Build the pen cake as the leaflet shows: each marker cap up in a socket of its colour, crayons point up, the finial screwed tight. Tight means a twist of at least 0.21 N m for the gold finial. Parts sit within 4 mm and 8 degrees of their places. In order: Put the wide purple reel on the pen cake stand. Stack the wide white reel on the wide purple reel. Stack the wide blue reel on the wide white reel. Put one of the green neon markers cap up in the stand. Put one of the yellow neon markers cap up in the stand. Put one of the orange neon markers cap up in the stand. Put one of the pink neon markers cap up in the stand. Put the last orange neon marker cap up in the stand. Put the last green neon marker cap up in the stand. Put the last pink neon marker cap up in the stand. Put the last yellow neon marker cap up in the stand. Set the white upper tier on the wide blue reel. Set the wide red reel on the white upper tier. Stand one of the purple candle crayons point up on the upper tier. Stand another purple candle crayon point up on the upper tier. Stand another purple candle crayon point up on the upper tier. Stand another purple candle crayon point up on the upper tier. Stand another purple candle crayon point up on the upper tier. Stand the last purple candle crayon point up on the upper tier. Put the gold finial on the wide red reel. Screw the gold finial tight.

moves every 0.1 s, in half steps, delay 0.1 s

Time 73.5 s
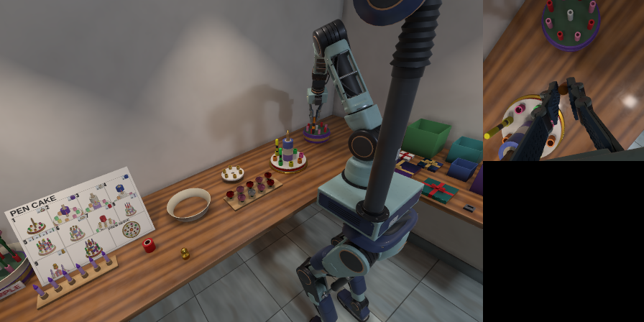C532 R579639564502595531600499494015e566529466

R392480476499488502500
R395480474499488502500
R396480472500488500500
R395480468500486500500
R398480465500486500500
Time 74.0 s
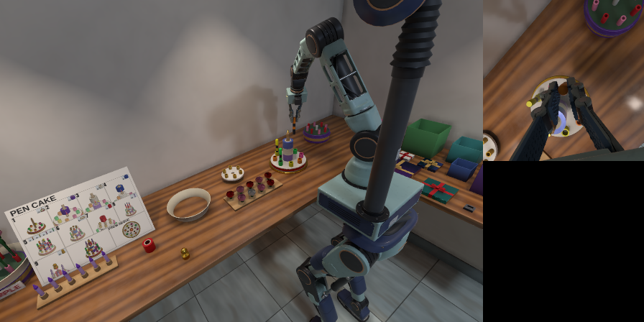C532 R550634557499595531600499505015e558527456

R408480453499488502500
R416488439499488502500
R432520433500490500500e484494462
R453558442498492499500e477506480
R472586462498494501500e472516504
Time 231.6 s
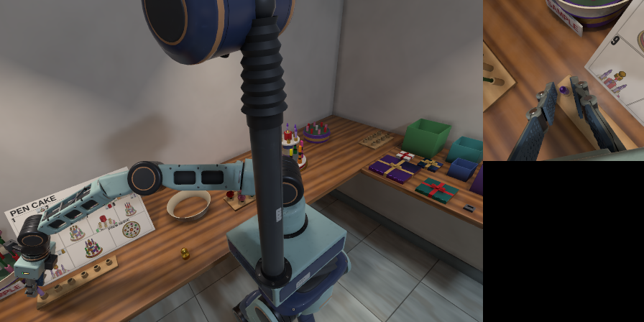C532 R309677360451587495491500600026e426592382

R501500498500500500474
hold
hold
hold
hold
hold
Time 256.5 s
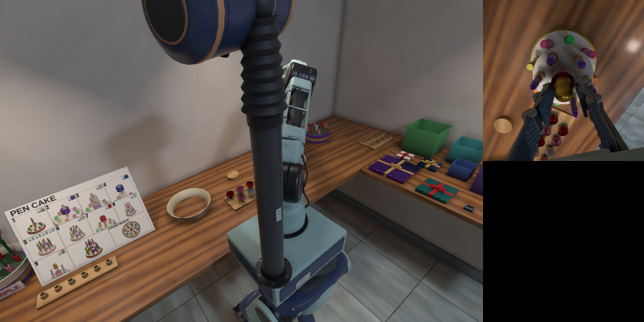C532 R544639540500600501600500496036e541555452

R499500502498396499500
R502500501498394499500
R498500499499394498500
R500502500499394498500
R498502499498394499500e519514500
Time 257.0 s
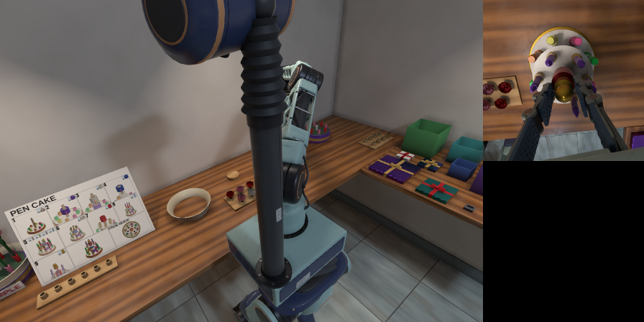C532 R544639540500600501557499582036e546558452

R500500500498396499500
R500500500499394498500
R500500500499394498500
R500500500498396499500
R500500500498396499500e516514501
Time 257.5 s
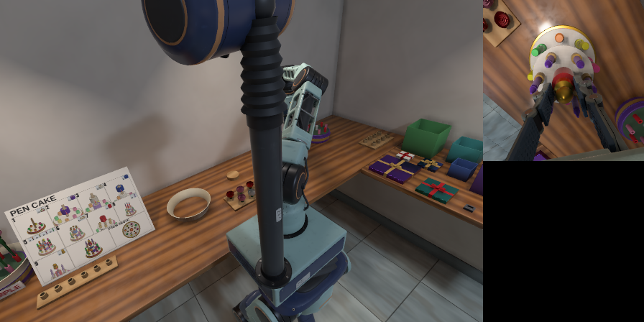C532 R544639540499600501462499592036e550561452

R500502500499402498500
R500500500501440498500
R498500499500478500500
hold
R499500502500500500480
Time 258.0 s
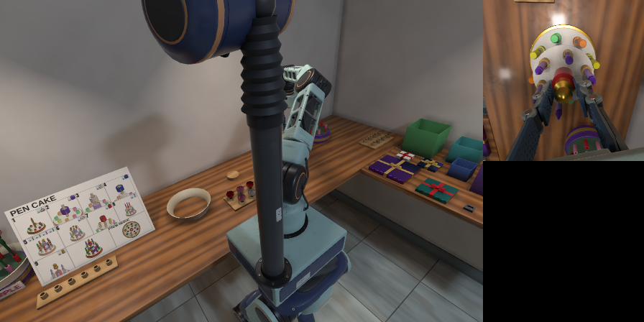C532 R544639540500600501423499564036e552562452

hold
hold
hold
hold
hold
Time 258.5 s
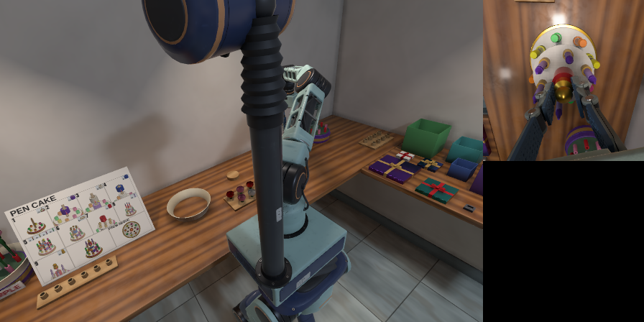C532 R544639540500600500423500564028e552562452

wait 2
R498506499
R498510501500508500500
R498510501499546502500
R498512501501586502500
R498512501503602503500
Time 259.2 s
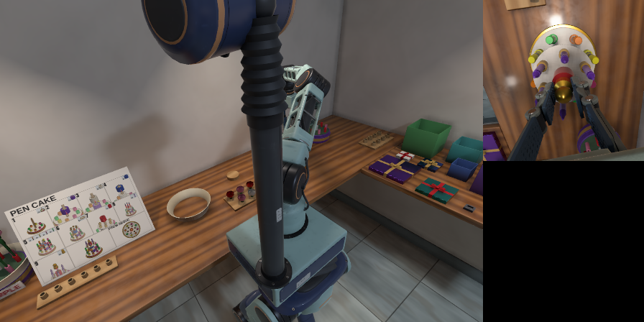C532 R544639540500600501449500586028e550561452

R498510499503606503500e497490497
R498510499501606502500e494494498
R498510499501606502500e490492499
R498510499502606501500
R498510499502606501500
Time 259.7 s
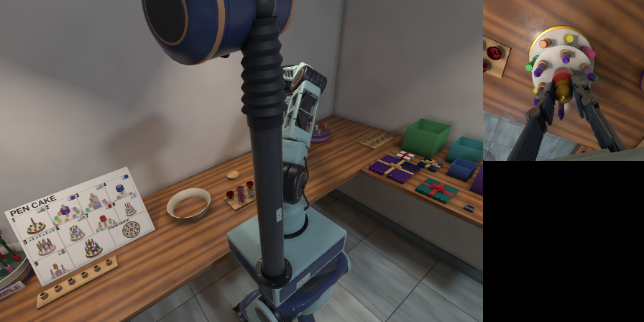C532 R544639540500600501545499589028e547559452

R498510499502606501500
R498510499502606501500
R498510499502606501500
R498510499502608501500e487492500
R498510499502610501500e487494502
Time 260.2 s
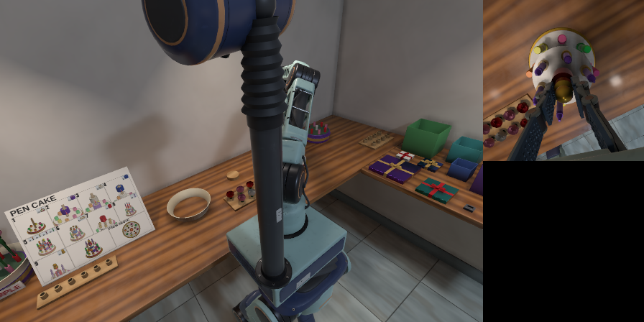C532 R544639540501600502599499511028e542556452

R498510499502610501500e482496503
R498510499501606502500
R498510499501608502500
R498510499501608502500
R496510499501606502500
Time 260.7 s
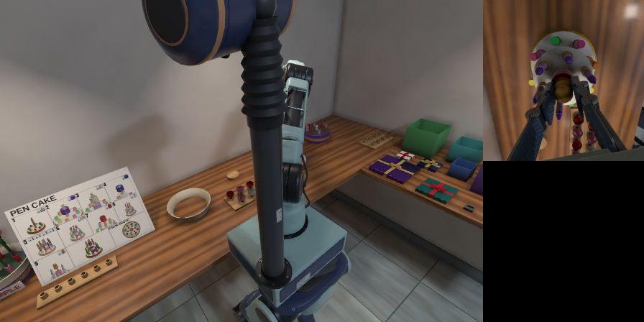C532 R544639540501600501562500421028e537555453

R496510499501608502500
R496508499502606501500
R496508499502606501500e489498503
R496508499504608501500
R496508499503608503500
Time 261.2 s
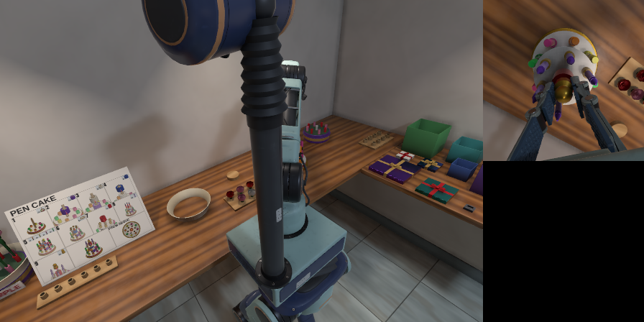C532 R544639540501600500467500406028e533555454

R496508501504608501500
R496508501502606501500
R496508501502602501500
R496504501502564501500
R498500501500522500514
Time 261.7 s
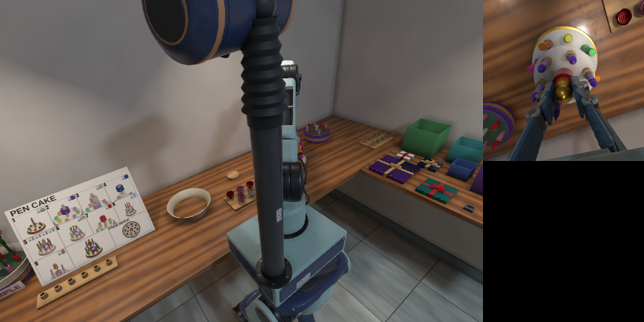C532 R544639540500600500407500464028e528554455

R498498501500504500508
hold
hold
hold
R500500500
hold
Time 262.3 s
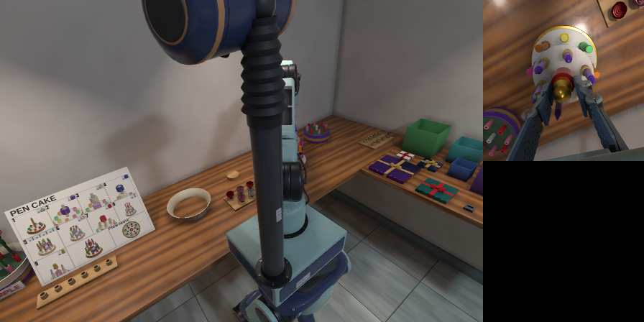C532 R544639540500600500406500466036e528554455

hold
R500500500500456500500
R500500500498412499500
R502500501498398499500e524502497
R502500501498394499500
R502500499498392499500
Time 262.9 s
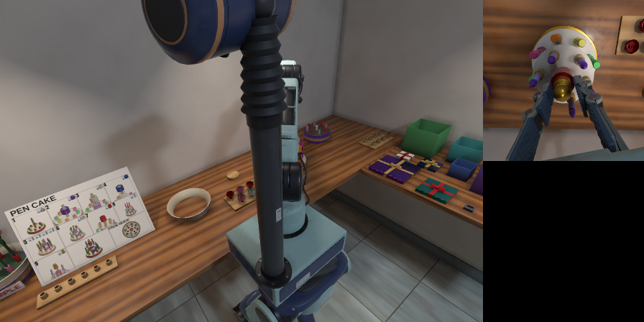C532 R544639540500600500453500412036e532554454

R498500499498396499500
R500500500498394499500
R500500500498392499500
R500500500498394499500
R500500500498396499500e521506498
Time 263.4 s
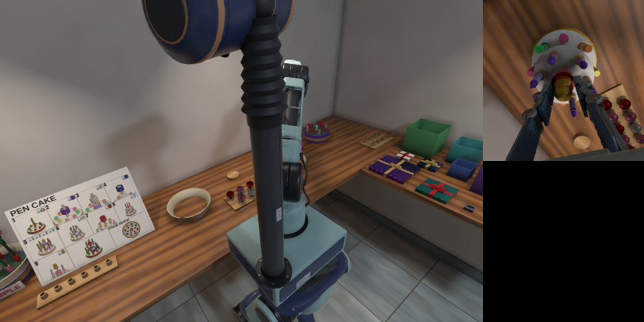C532 R544639540501600500550500413036e536554453

R500502500496396499500
R502502499496396499500
R500500500498396499500
R500498500498396499500
R500500500498396499500e521508498
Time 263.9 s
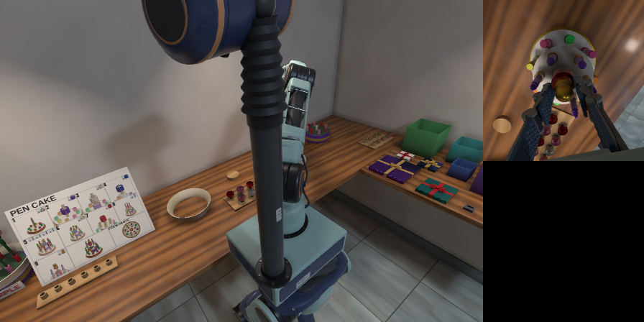C532 R544639540501600500600499496036e541556453

R500502500498396499500
R500500500498394499500
R500500500498394499500
R500500500498394499500
R501500498498394499500
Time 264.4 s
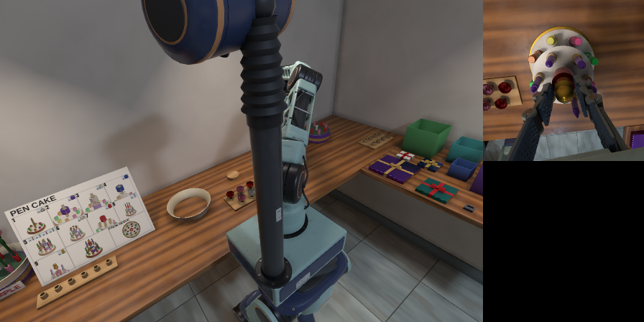C532 R544639540500600501557499582036e546558452

R500500500498396499500e519514500
R500502500498394499500
R500502500498396499500
R500498500499394498500
R500500500499394498500
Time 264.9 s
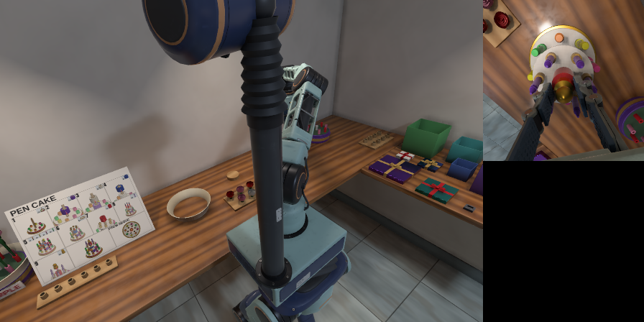C532 R544639540500600501462500592036e550561452

R500502500498402499500
R500500500498442499500e510512501
R500498500500478500500
hold
R500500500500500500480
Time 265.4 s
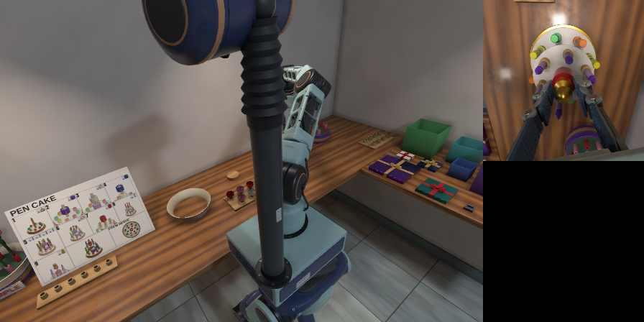C532 R544639540500600500423500564036e552563452

hold
hold
hold
hold
hold
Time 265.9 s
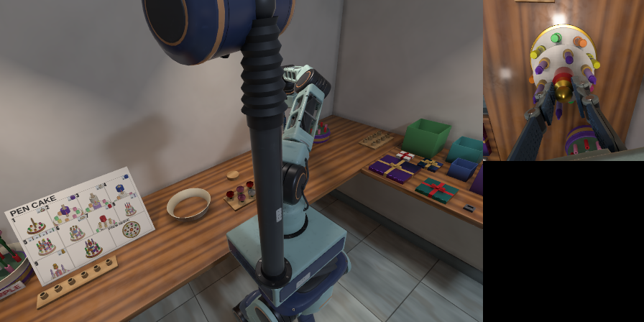C532 R544639540500600500423500564029e552563452

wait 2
R499506502
R499510502500508500500
R499510502500546500500
R499512502502584501500
R500512500502602501500
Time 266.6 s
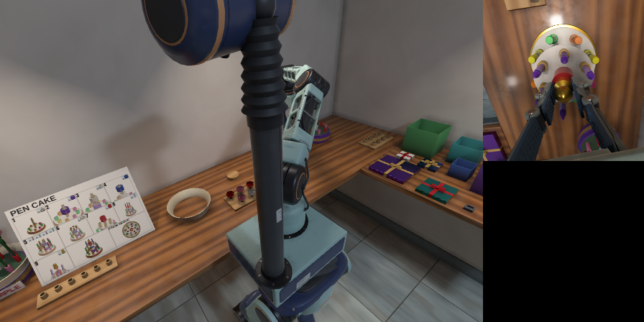C532 R544639540500600500448500585029e550562452

R500512500503608503500
R500510500503606503500
R500510500501606502500e494494500
R500510500502606501500e491494501
R500510500502608501500e487490500
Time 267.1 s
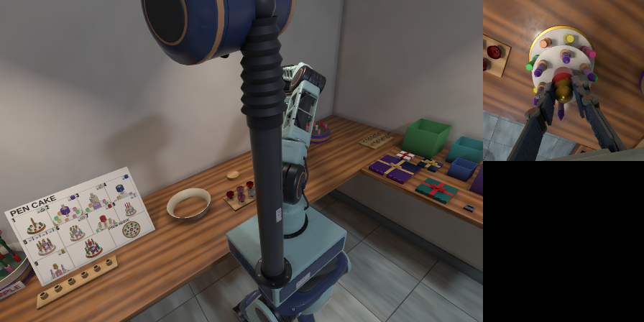C532 R544639540500600501544499590029e547559452

R498510499502608501500e485490500
R498510499502608501500
R498510499502608501500
R498510499502610501500
R498510499502608501500
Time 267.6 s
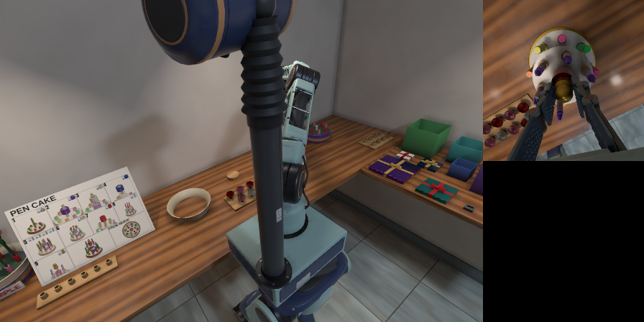C532 R544639540501600501598499520029e543557453

R498510499502606501500
R498510499502608501500
R498510499502608501500e489496501
R498510499501608502500e489498501
R498510499503606503500e485498502
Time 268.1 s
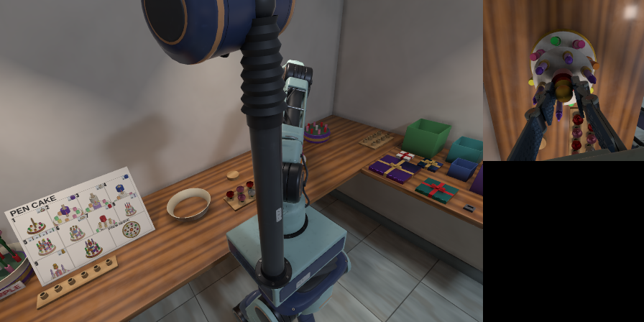C532 R544639540501600500562499422029e537555453

R496510499503608503500e485496502
R496510499501608502500
R496510499501608502500
R496508499502608501500
R496508501504608501500
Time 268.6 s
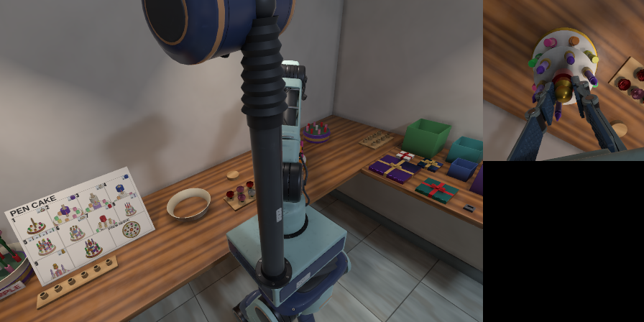C532 R544639540501600500467500406029e532555454

R496508501504608501500
R498508501504608501500
R498508501502598501500e487498500
R498504501502562501500e494498500
R498500501500524500515
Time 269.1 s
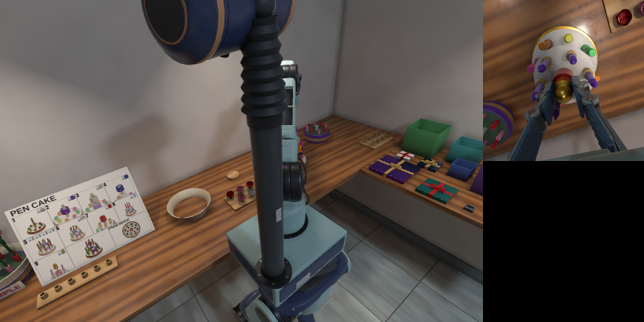C532 R544639540500600500407500464029e529554455

R498498501501504498507
hold
hold
hold
R500500500
hold
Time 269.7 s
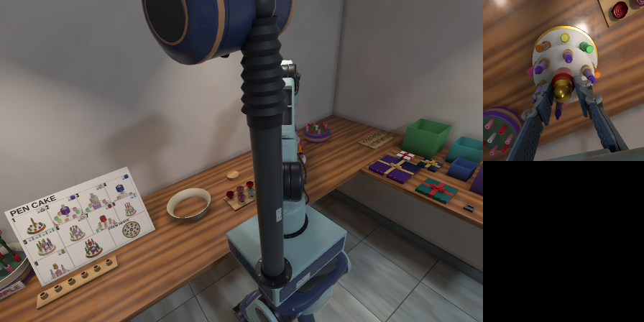C532 R544639540501600500406501466036e528554455

hold
R500500500498456501500
R500500500498412501500
R502500501498396499500
R500500500498394499500
R500500500496396499500e522504496
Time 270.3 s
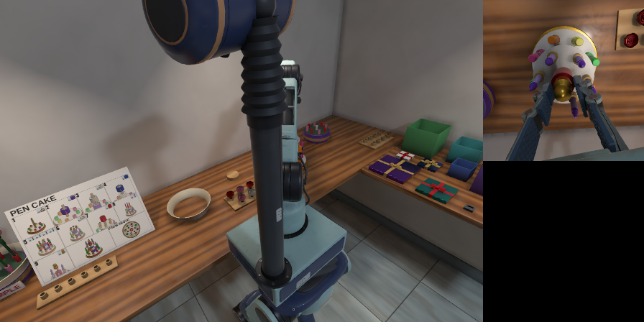C532 R544639540501600500445500417036e531554454

R500502500496396499500
R502500501498394499500
R501500498498396499500
R499500498496396499500
R500500500496394499500
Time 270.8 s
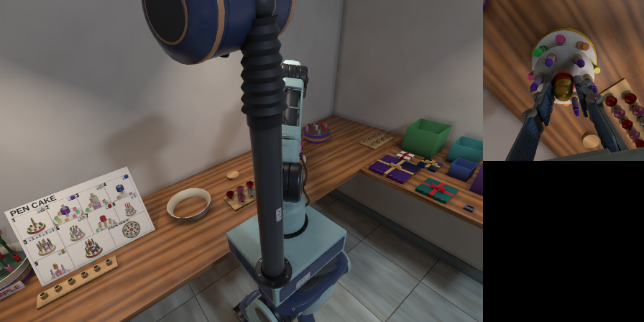C532 R544639540502600500531499405036e535554454

R499500502496394499500
R502500501496392499500e522506496
R500502500498394499500
R500502500498394501500
R498498499496396499500
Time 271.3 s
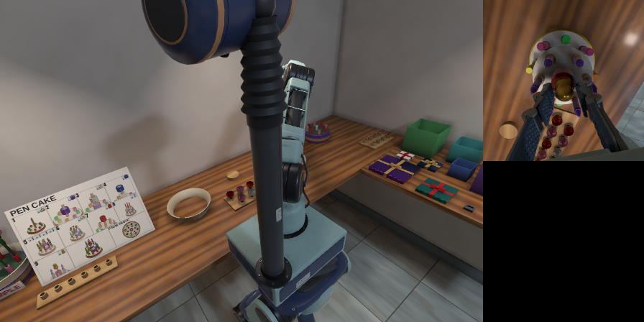C532 R544639540502600501599498486036e541556453

R500500500496398499500
R500500500496394499500
R502500501498392499500e522508496
R500502500498396499500
R501502498496396499500
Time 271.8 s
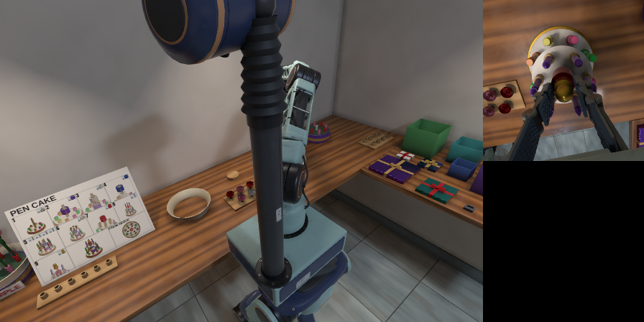C532 R544639540501600501565498576036e545557452

R498500499496394499500
R500498500498394499500
R502500501498396499500e519512500
R500500500496394499500
R500500500496394499500
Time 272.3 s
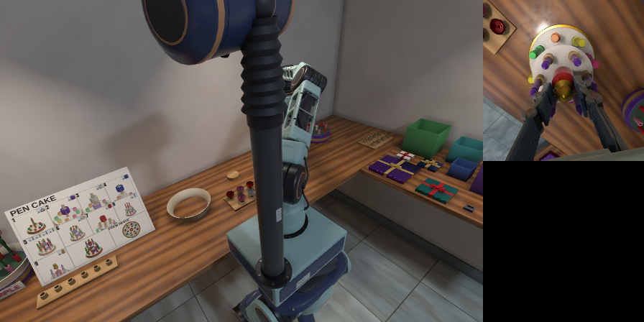C532 R544639540501600501471499596036e549560452

R498500499498400499500
R500502500498438499500
R502500501500480500500
hold
R500500500500502500480
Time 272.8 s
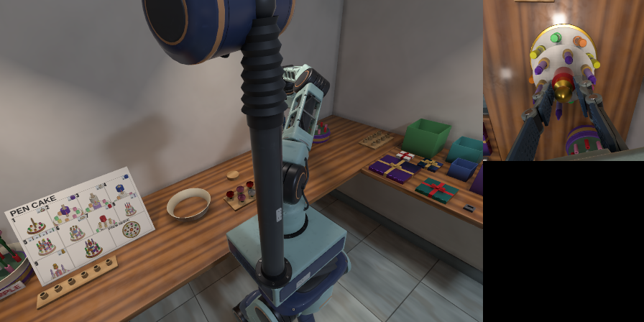C532 R544639540500600501423500564036e551562452

hold
hold
hold
hold
hold
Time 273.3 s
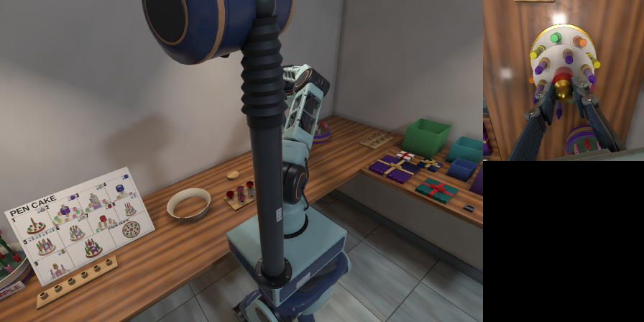C532 R544639540501600500424500565028e551562452

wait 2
R498504499
R498508499500506500500
R498510499502544501500e504502501
R498510499502584501500
R500510500501604502500
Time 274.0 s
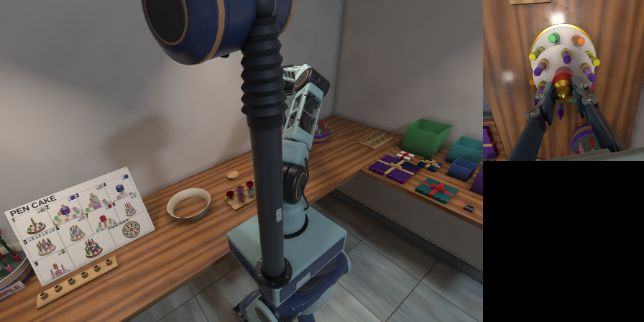C532 R544639540501600501441500581028e550561452

R500510500501606502500
R500510500503608503500
R500510500504608501500
R500508500502608501500
R500508500502606501500e489494501
